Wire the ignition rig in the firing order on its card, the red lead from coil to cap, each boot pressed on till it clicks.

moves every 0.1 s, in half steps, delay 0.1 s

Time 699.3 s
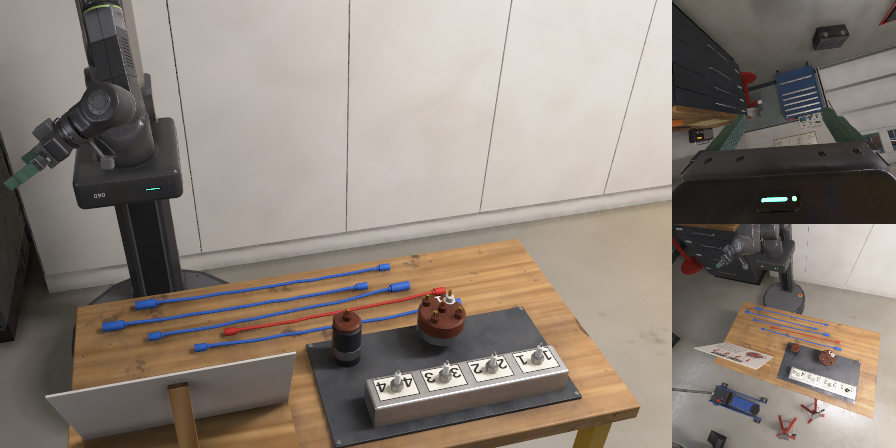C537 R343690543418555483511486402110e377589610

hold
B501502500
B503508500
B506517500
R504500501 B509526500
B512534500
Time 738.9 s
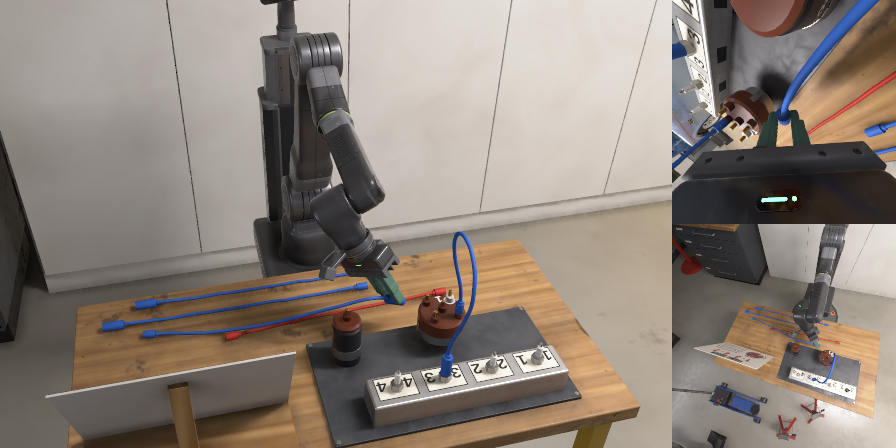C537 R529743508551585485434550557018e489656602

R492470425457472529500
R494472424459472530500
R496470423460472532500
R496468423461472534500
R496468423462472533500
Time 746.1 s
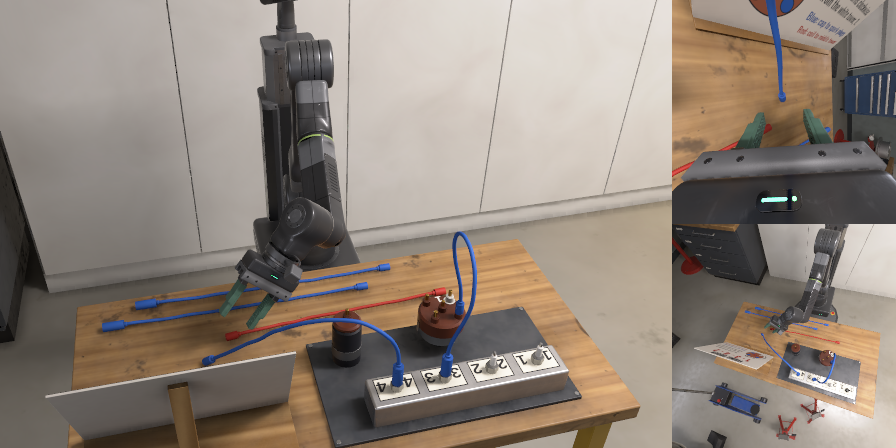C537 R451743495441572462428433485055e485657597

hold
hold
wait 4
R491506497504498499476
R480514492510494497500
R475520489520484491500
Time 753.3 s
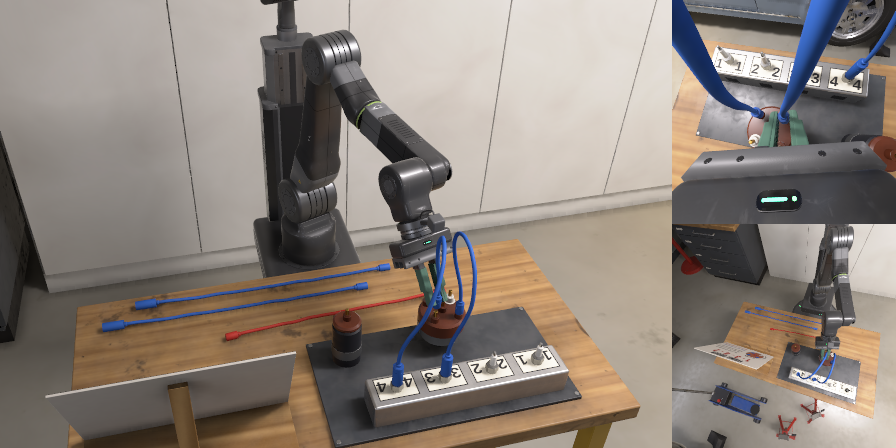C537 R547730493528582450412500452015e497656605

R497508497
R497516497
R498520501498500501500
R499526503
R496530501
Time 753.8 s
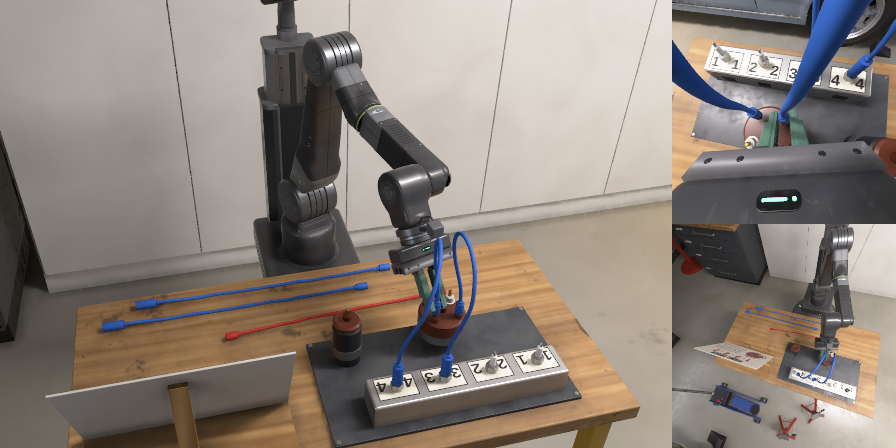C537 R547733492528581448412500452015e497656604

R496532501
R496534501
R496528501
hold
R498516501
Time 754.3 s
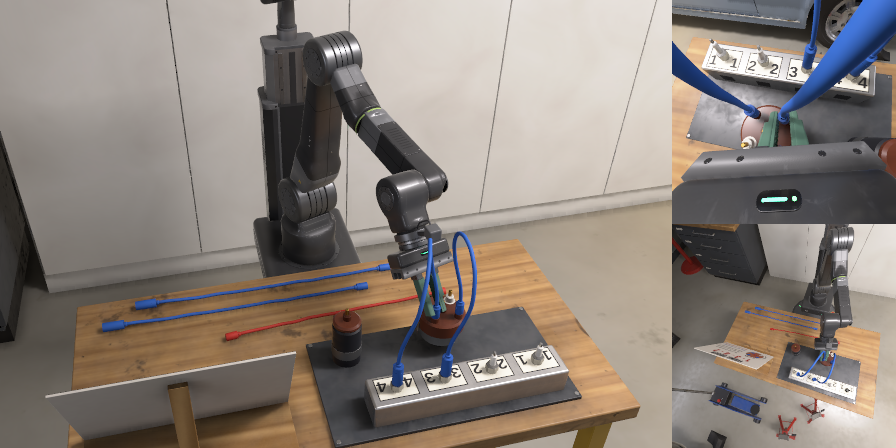C537 R547735492529579447413500452015e497657603

R496506501
R496504501
hold
hold
R498498501500500500500
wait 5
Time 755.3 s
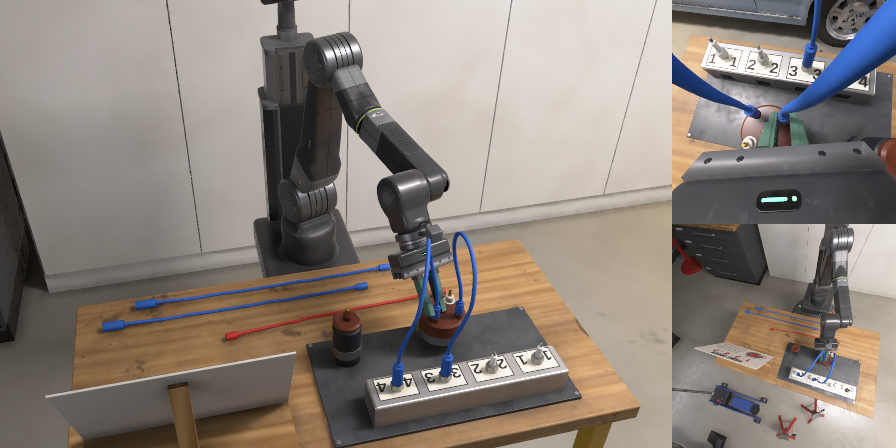C537 R547735492528581448413500452015e497657603

hold
hold
R498498501500500500511
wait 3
R497498505
R494486513503500501500
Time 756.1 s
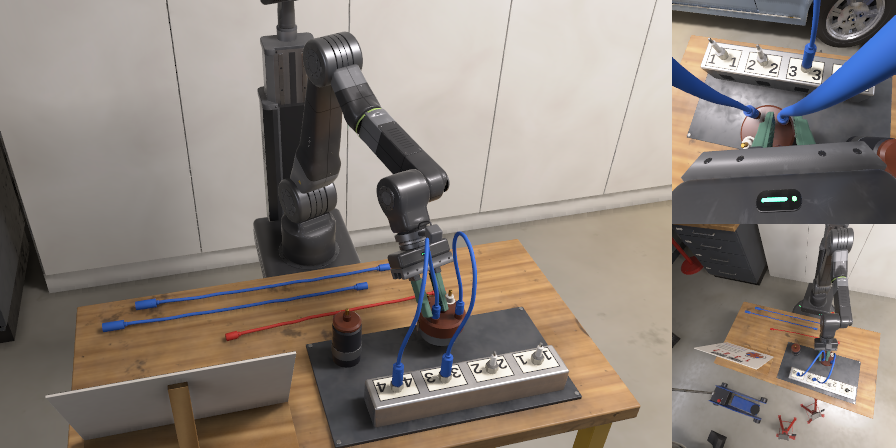C537 R546735492528581448413500452026e497657603

R488472523504502501500
R483460539510508492500
R482458554518518484500
R488476559529528474500
R495498556538536467500
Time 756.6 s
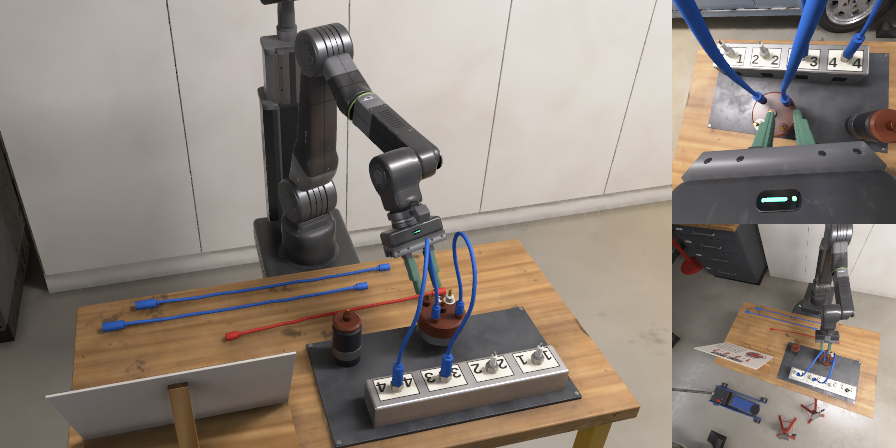C537 R543727503532584456408516464026e491654612

R500512551543540465500
R503516547546542466500
R506520544548542467500
R508522544549540469505
R510522543550540473500
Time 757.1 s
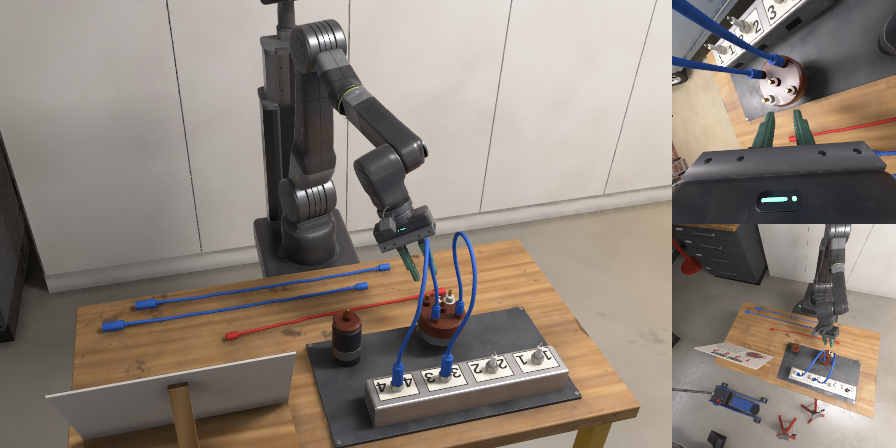C537 R544731515544586475412547509026e489654614

R511524541551540475511
R510526539553538476500
R510524539554538478505
R512524538555538480500
R512524538555536482504
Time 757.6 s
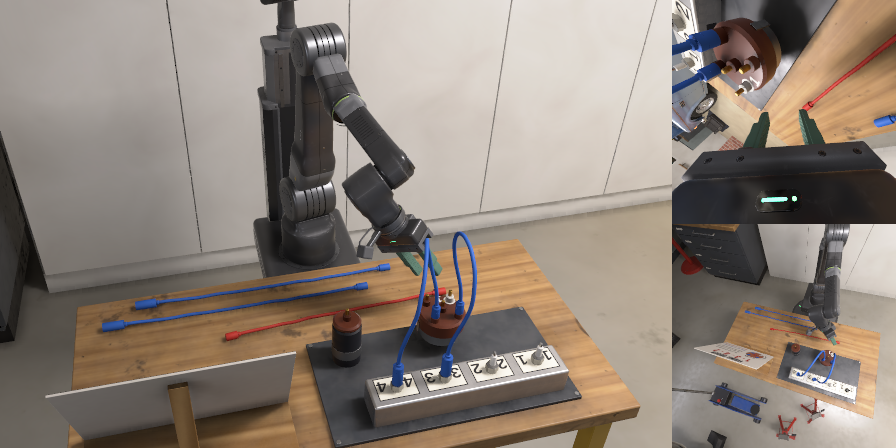C537 R547738525558581497437547562042e490654611

R512524536558536483500
R512524536558534485500
R514532536557530488500
R514536531551526490500
R513538521535516493500
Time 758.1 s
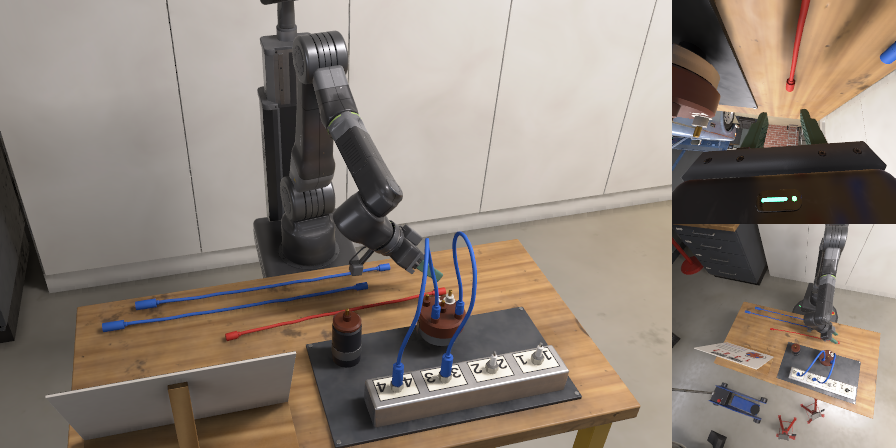C537 R551746535571568517467511594046e491656604

R511532513518508496500
R506520506
hold
hold
hold
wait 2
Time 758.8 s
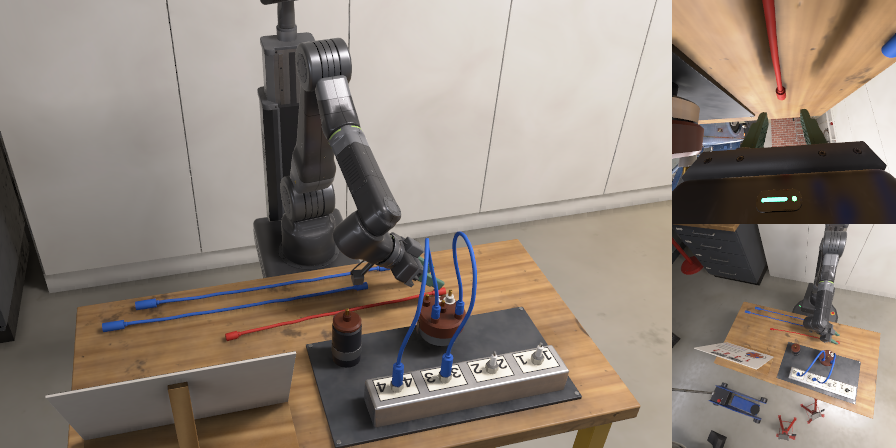C537 R553751537574564521472500596046e493657598

hold
R503510501500500500480
R509524501500502500500
R513536502
R516542503500502500500
R512536505
R508524504
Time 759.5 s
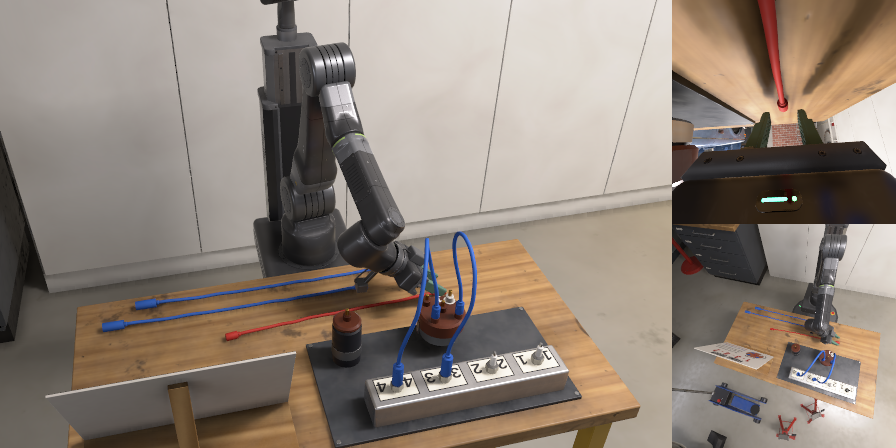C537 R556760537574564520474500596026e496659593

R503510501
hold
hold
R499500503500500500474
hold
hold
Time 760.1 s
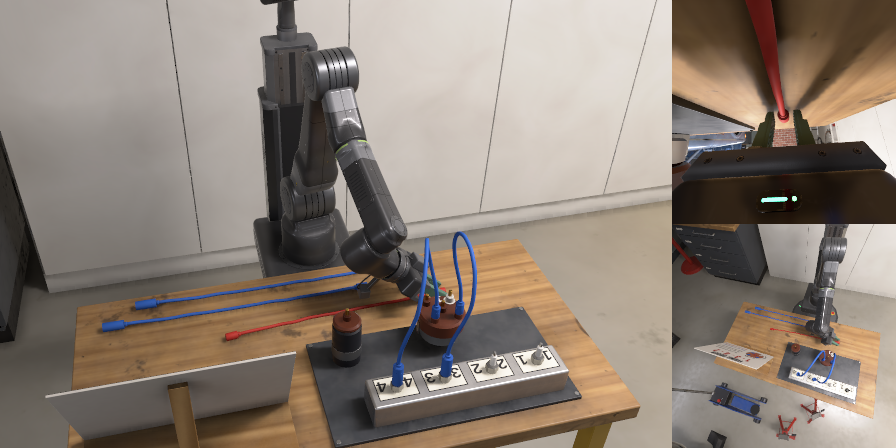C537 R557762537574564520474500596026e496660592

hold
hold
hold
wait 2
R500480500
R500460500496500501500
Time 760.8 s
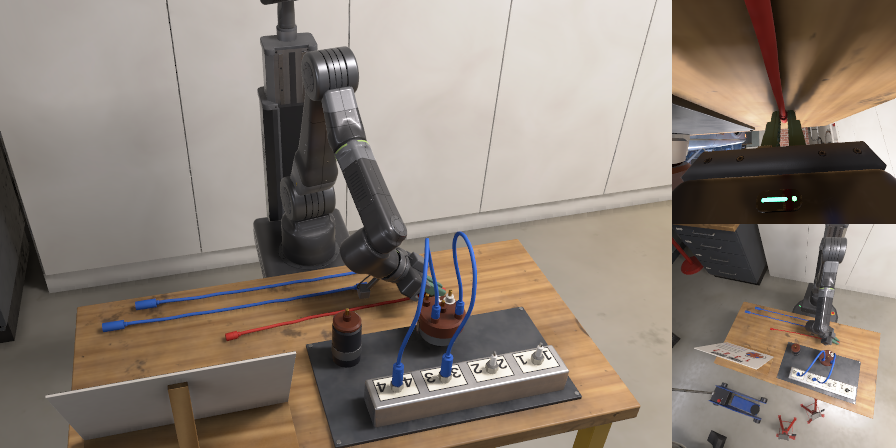C537 R557762537574564520474500597010e496660592

R498442492480494509500
R494436483463488516500
R492444475453482524500
R491456471446478528500
R489462468445476531500
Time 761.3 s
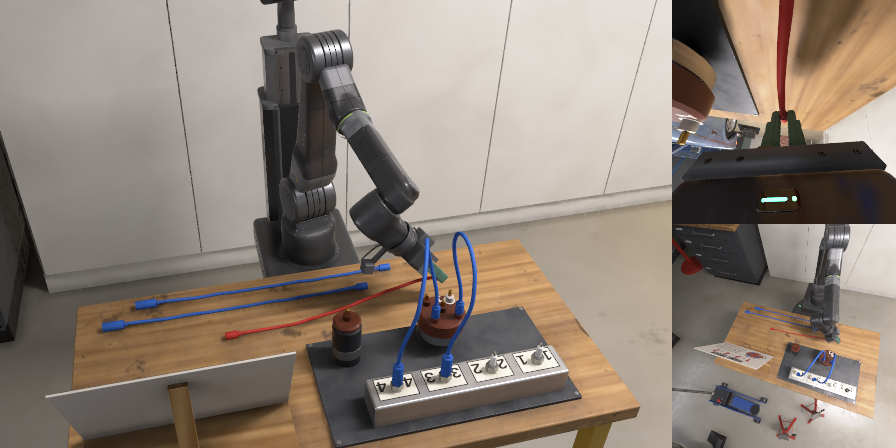C537 R555748533563578507462522590010e493656605

R489462466445476533500
R488462464449476536500
R486460464450474539500
R486460463452474541500
R487460460455472542500
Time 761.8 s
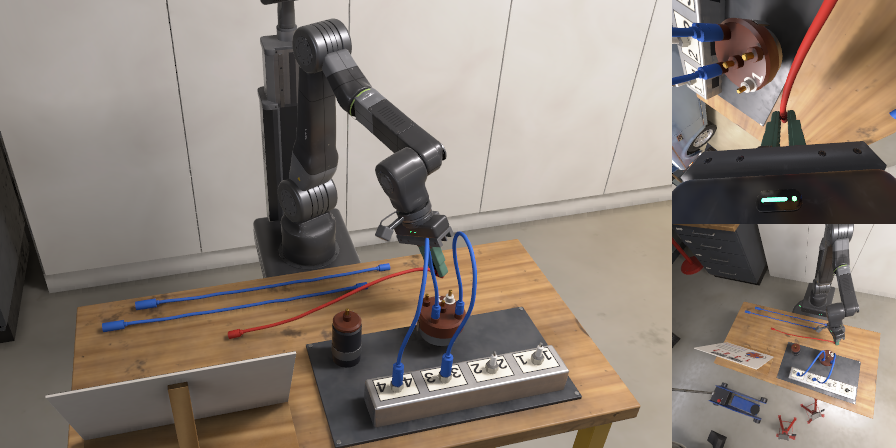C537 R552737523536591478432542561010e492654614

R489462459456472546500
R492464456459472547500
R495468453461472548500
R498474448464472550500
R502486447469476546500
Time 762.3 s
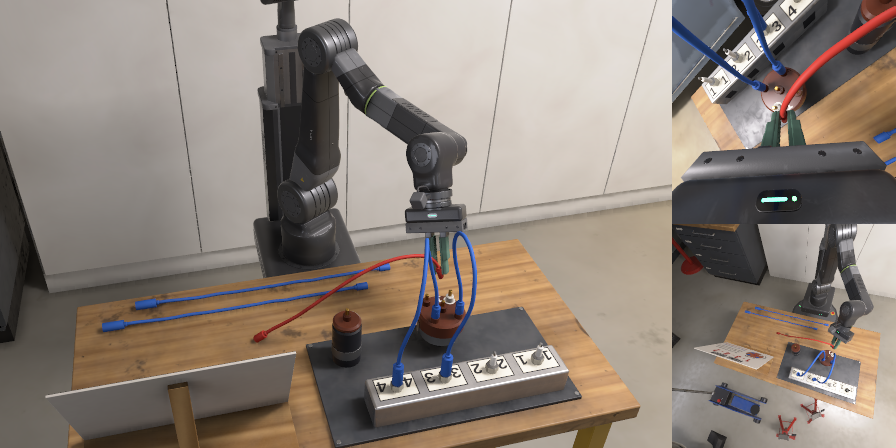C537 R550728512507586449406523525010e495654615

R504498446473480540500
R501512458483486526500
R499518471492494513500
R498512486
hold
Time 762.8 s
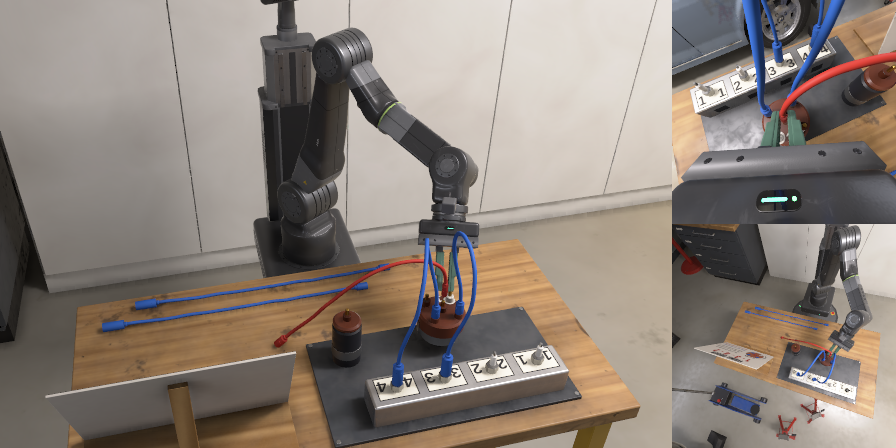C537 R551729500493577436401500511011e502657608

hold
hold
R498498501
hold
hold
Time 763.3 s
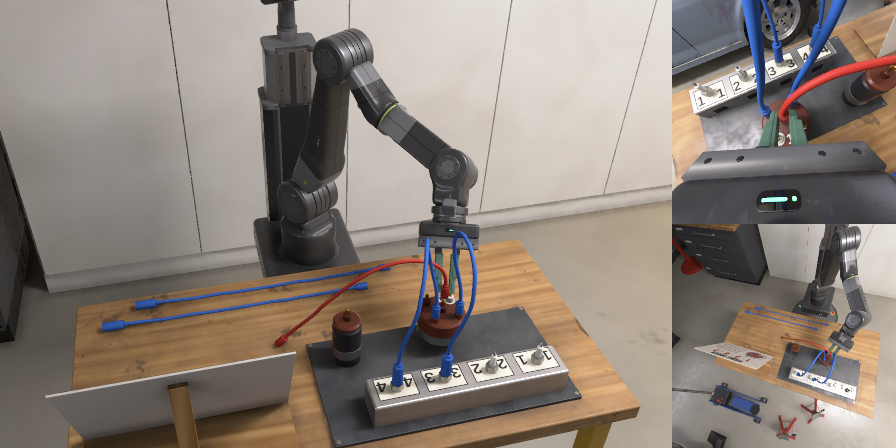C537 R551730500493577436401500511014e503657607

hold
hold
R498504501
R498508501498500501500
R498514501
R499520503
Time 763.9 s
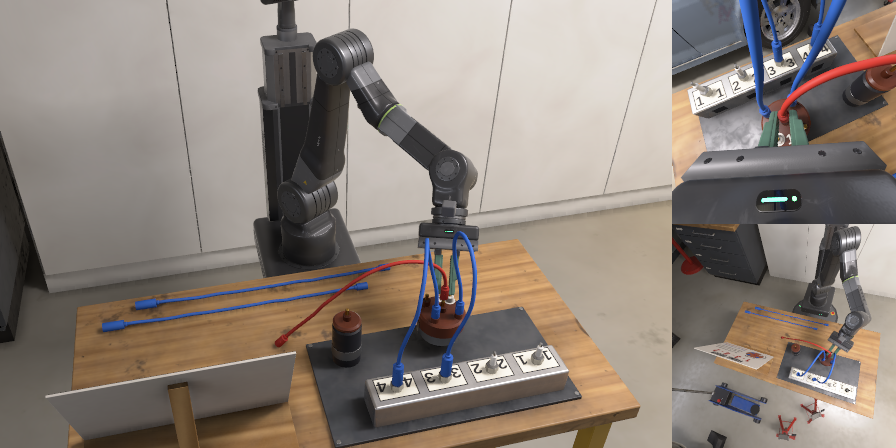C537 R551731500493576436401500511015e503657607

R499524503
R499526503
R499532503
R499532503
R499528503504500501500
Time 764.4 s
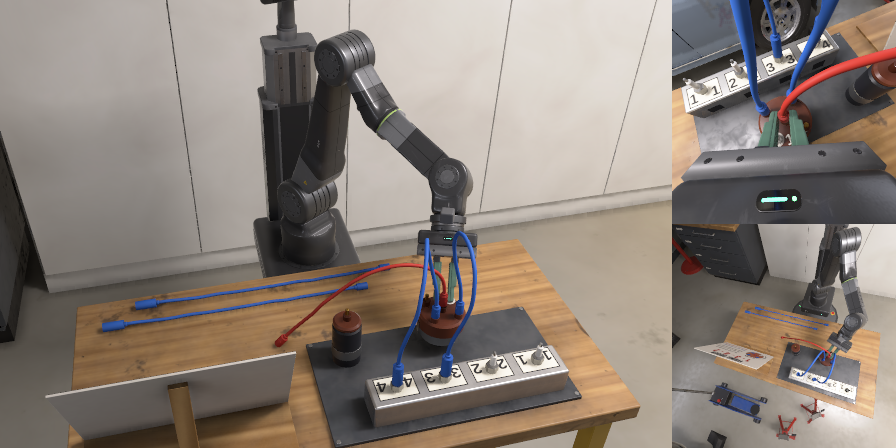C537 R551735500493575434401500511015e504657606

R499522503
R499514503
R499504503
R499502503
hold
